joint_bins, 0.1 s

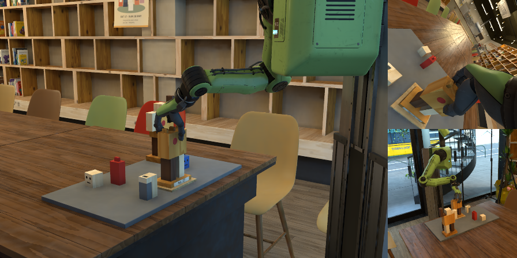R joints -24 52 130 -92 59, 334 -427 177, -14 -33 -93, 80 -59 9, 52, tips 14 13 125, 23 80 126, 6 79 126, -10 42 57. Torso joints 740. Base. Camera 380 850 470, -9 -97 -21, -100 9 0

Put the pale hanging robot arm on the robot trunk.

128 128 128 128 128 146 128 128 128 128 128 128 128 128 128 128 128 129 128 128 128 128
